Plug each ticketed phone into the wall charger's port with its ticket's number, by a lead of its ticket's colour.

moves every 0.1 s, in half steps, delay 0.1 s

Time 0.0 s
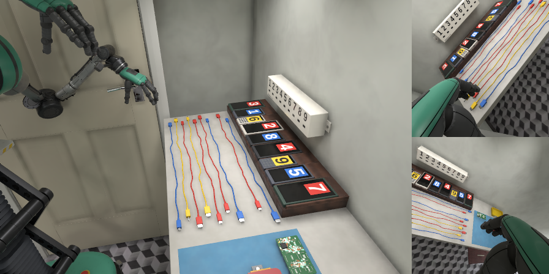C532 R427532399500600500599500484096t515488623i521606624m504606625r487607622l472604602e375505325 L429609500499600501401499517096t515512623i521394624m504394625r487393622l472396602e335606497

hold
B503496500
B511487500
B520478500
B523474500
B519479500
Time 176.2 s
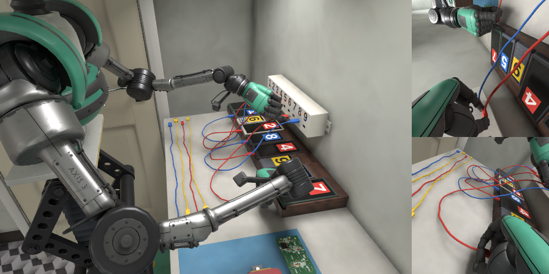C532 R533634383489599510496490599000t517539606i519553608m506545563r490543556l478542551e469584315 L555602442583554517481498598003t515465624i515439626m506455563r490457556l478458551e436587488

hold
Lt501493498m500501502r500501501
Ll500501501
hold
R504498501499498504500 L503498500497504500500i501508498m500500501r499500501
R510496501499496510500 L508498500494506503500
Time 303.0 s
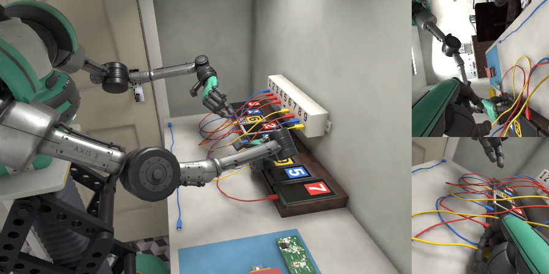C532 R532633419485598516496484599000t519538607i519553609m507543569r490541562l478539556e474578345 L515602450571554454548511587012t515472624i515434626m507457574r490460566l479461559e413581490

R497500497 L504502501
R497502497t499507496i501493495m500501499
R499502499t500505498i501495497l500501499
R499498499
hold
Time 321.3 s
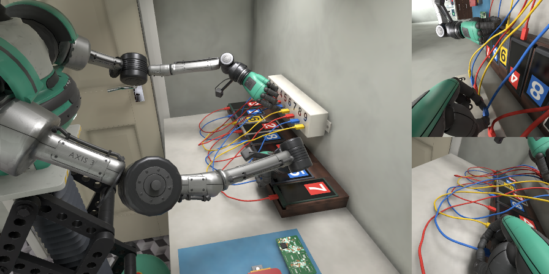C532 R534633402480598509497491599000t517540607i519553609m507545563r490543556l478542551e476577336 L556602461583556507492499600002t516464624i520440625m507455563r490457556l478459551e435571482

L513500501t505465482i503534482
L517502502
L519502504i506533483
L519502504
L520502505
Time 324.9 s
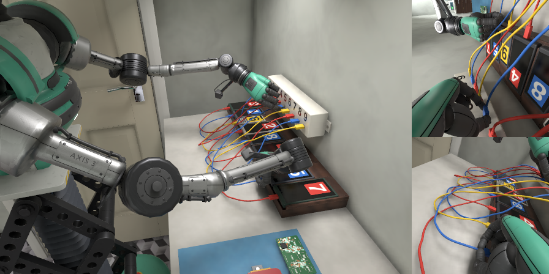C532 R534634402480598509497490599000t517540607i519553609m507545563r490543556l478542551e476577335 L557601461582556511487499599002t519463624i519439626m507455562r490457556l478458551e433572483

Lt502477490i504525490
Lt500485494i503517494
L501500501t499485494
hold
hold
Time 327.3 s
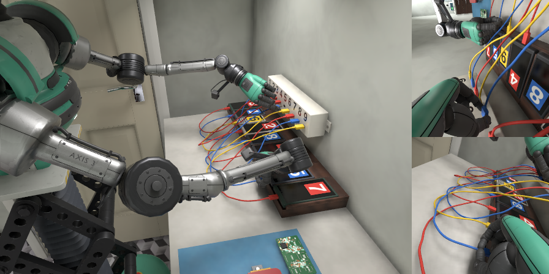C532 R534634402480598509497490599000t517540607i519553609m507545563r490543556l478542551e476577336 L554601460582556512487499599003t518464624i515438626m507456565r490458558l478459552e431572486

L511500500510504512500
L511498500507504510500
L506496500
L503496503501500501500
L500496506
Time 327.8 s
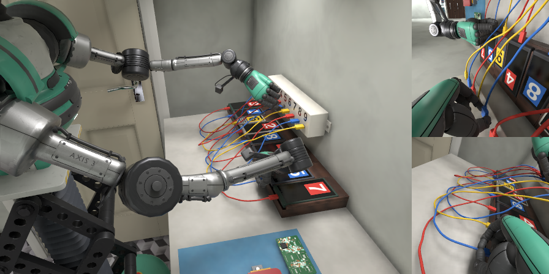C532 R534634402480598509497490599000t517540607i519553609m507545563r490543556l478542551e476577336 L556601460578562513490491599003t518464624i515438626m507456565r490458558l479460553e436568484

L502500507
L502502504
L503504500
L503502494
L504500493
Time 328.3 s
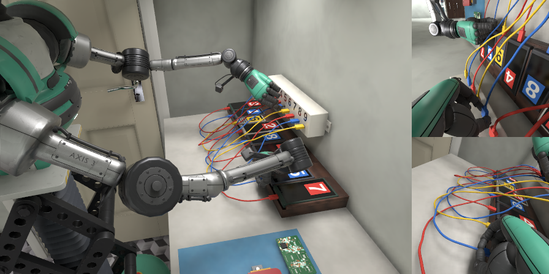C532 R534634402480598509497490599000t517540607i519553609m507545563r490543556l478542551e476577336 L556601461578561513490491599003t519464624i515438626m507456565r490458558l479460553e436568483

L504498496
L504496498
L504498501500502500500
L506500503500504500500
L507502504500504500500t499492498i501508498
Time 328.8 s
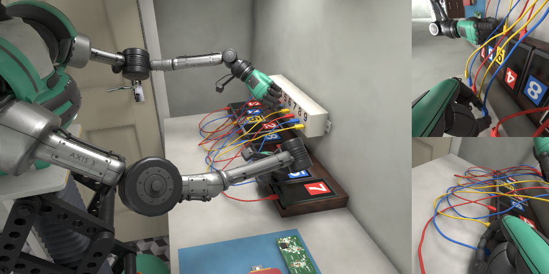C532 R534634402480598509497490599000t517540607i519553609m507545563r490543556l478542551e476577336 L557601461578561513491491599002t519464624i515438626m507456565r490458558l479460553e437567483

L507502504t499491497i501509497l500499499
L507502504500502500500t499490497i501511497m500499499r500500499
L507502504t499489496i502512496m500499498r500499498
L507502504500502500500t499488496i502514496l500499499
hold
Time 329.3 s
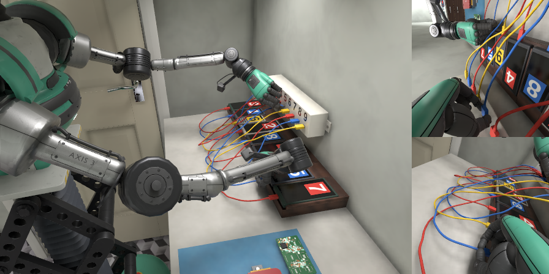C532 R534634402480598509497490599000t517540607i519553609m507545563r490543556l478542551e476577336 L557601461578562511494491599002t520463624i515438626m507455564r490457557l478459552e438567482

hold
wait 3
Rm500500501
Rt501506495i501494494m500499504r500499502l501498502
Rt501496500i500505498m499499509r500498506l501498506
Rt500490501i499510499m499499509
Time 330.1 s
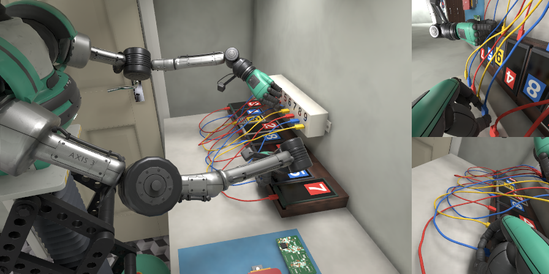C532 R534634402480598509497491599000t517540607i519553609m507545564r490543556l478542551e476577336 L557601461578562510494491599002t520463624i515438626m507455563r490457556l478458551e439567482

Rt500488502i499511500m500500507r500499504l500499503
Rt500492501i499509500m500500503r500500502l500500502
Rt500498499i499504500m500500502r500500502l500500502
Ri499500500r500500502
Ri500498500r500500502l500500502 Lt497489496m500500499r500500499
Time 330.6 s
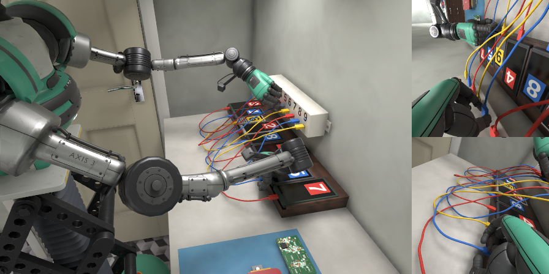C532 R535634402480598509497490599011t518529607i517566607m506543574r490541563l478540558e476577336 L557601461578562510494491599001t520463624i515438626m507455563r490457556l478458551e439567482

Ri500498500r500500502l501500501
R500492500
R499472499r500499501l501499501
R494446497501500499500
R489422500503500494500
R489414506507500490500e497500453
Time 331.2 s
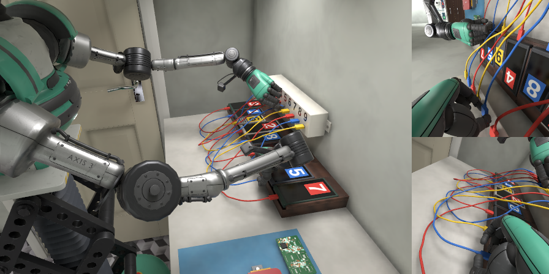C532 R534627402481598509497490599009t518530606i518564608m506543574r490540566l479539560e476577332 L557601461578562510495491599001t520462624i515437626m507455562r490457556l478458551e439567482

R494422516512500481500
R500436524514500473500
R501450528517500470500
R504458528517500470500
R505464527517500470500
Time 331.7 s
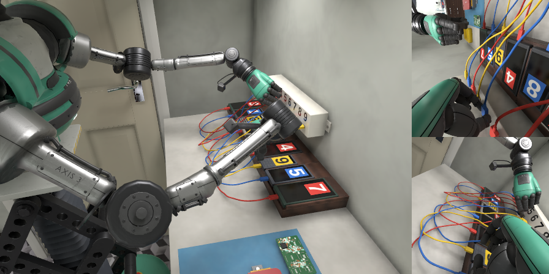C532 R533608407501598519494481598009t518530606i518564608m506543574r490540566l479539560e473579323 L557601461578562510494491599001t520463624i515437626m507455562r490457556l478458551e439567482

R507466528519502468500
R504472528519502468500
R504476528516500468500
R507480528516500468500
R507484528519500468500
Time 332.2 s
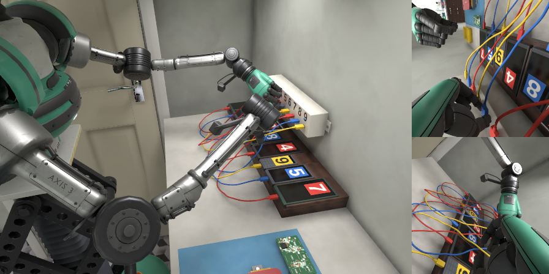C532 R535599414529590533487469594009t518530606i518564608m506543574r490540566l479539560e469583319 L557601461578562510494491599001t520463624i515437626m507455562r490457556l478458551e439567482

R505486527519500468500
R504488528517500467500 Lt496489496i502515495
R505492530516502468500
R507496531517500470500
R507496531519500468500
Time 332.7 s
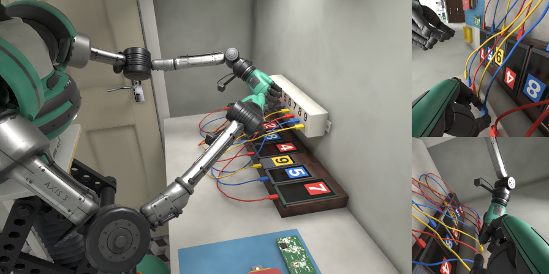C532 R537595422554571545477461589009t518530606i518564608m506543574r490540566l479539560e464589320 L557601461578562510494491599002t519463624i515438626m507455562r490457556l478458551e439567482

R507498525517500470500
R506500520513500474500
R505500515508500483500
R503500508504500493500
hold
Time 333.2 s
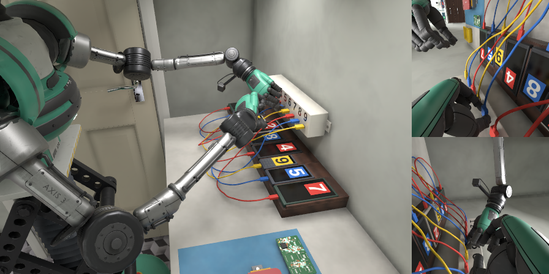C532 R539593429568550553467456584009t518530606i518564608m506543574r490540566l479539560e459593323 L557601461578562510494491599002t519463624i515438626m507455562r490457556l478458551e439567482

hold
hold
hold
R501500501
R503500503
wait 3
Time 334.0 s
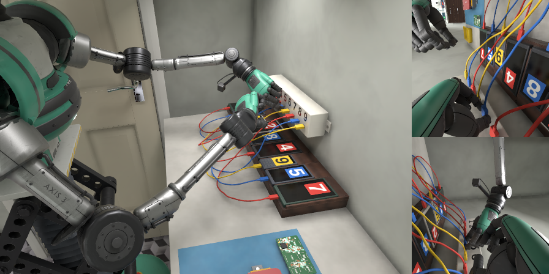C532 R539593429569549553466456583009t518530606i518564608m506543574r490540566l479539560e459593324 L557601461578562510494491599002t519463624i515438626m507455562r490457556l478458551e439567482

Lt498482493i504521492m500500501
L506500503501502499500t499477490i505526489
L506500505501506499500t499476490
L506500505499508499500i505526489
L507500507499508499500
L510500504
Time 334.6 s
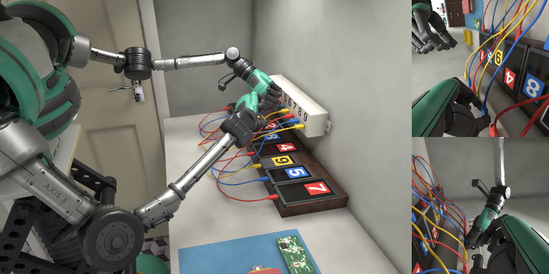C532 R539593429569549553466456583009t518530606i518564608m506543574r490540566l479539560e459593324 L557601461579561506499491600001t519462624i515438625m507455563r490457556l478458551e439566481

L511500502
L511502502
L513502504
hold
L513502504
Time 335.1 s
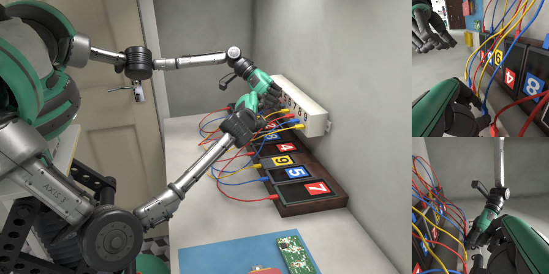C532 R539593429569549553466456583009t518530606i518564608m506543574r490540566l479539560e459593324 L558601461579561505501491600000t520462624i515438625m507455563r490457556l478458551e440566480

L512502505
hold
hold
Lt498474488i506531486
L512502505t499469484i507535482
L514502505t499468484i507536482m500500499
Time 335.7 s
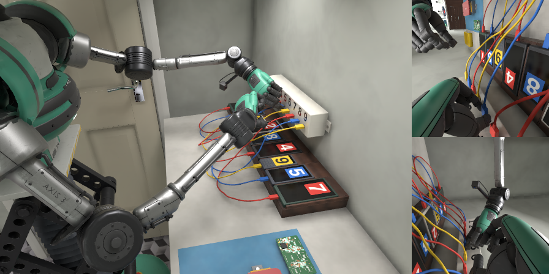C532 R539593429569549553466456583009t518530606i518564608m506543574r490540566l479539560e459593324 L558601461579561505501491600000t520462623i515438625m507455563r490457556l478458551e441566480

L517502505i507536481
L519502506
L520504508
L523504508t499468484
L524504509
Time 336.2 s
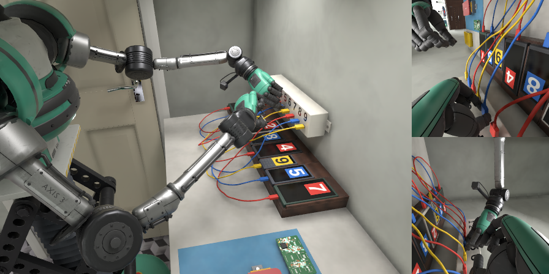C532 R538592429569549553466456583009t518530606i518564608m506543574r490540566l479539560e459593324 L559601462579562505501491600000t521461623i516438626m507455562r490457556l478458551e442565478

L524504509
L524504509
L523504508501498499500
L519504506
L514504505
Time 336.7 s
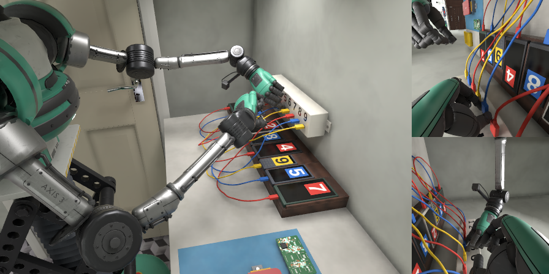C532 R538592429569549553466456583009t518530606i518564608m506543574r490540566l479539560e459593324 L560601462578562504501491600000t524460623i516437626m507455562r490457556l478458551e444564477

L509504502
L509504502
hold
hold
L504502501t497477489i505529488
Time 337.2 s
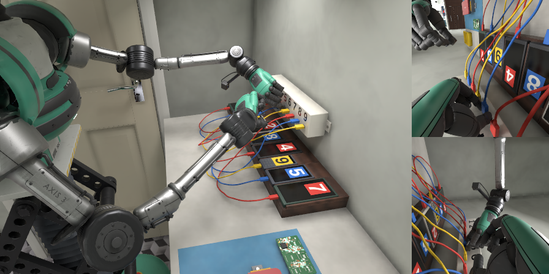C532 R539593429569549553466456583009t518530606i518564608m506543574r490540566l479539560e459593324 L559601462579561505501491600000t523460623i516437626m507455562r490457556l478458551e442565478

L500502500t499492497i502510497
L500502500t500501500i500499500
L501502499i500499500
Lt500501500i500499500
L499502499t500502500i500499500
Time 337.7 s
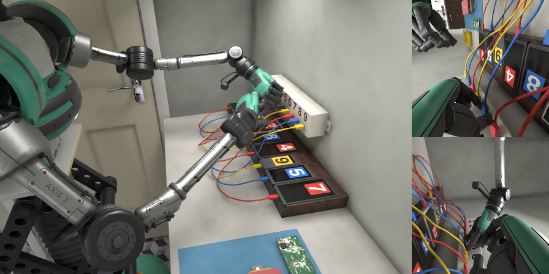C532 R539593429569549553467456583009t518530606i518564608m506543574r490540566l479539560e459593324 L559601462579561505500491600002t524462623i515435626m507455562r490457556l478458551e441565479

L496502499498498493500t500502500i500498500
L491504498498494485500
L483506495498492476500i500497500
L477508492497492470500t501502500
L476510491496490466500i500496500e443548515
